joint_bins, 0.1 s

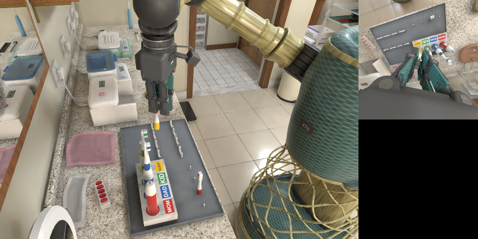R joints 122 27 82 93 -62 -96 -78, 711 -9 1078, 1 -1 -100, 60 80 0, 10. Torso joints 447. Camera 826 460 1428, -25 -73 -63, -95 32 1

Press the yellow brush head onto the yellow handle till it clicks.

125 127 131 124 125 125 100 0 127
